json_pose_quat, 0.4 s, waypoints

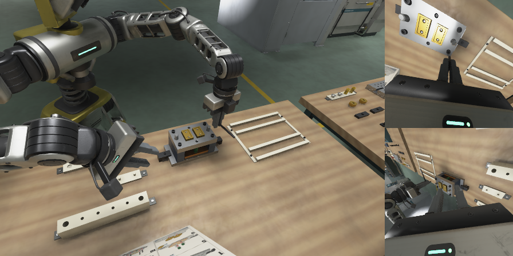R 499 -212 237, 30 64 -71, -30 -64 -71, 28. L 580 62 166, 0 0 -100, 46 89 0, 5. Base. Camera 696 -438 627, -27 66 -70, 89 45 8
{"right": {"position": [0.499, -0.212, 0.237], "rotation": [0.372, -0.903, 0.199, -0.085], "gripper": 0.028}, "left": {"position": [0.580, 0.062, 0.166], "rotation": [0.002, 0.239, 0.971, 0.002], "gripper": 0.005}, "base": [0.000, 0.000, 0.000]}

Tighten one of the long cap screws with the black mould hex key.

{"left": {"position": [0.580, 0.061, 0.158], "rotation": [0.003, 0.150, 0.989, 0.002], "gripper": 0.000}}
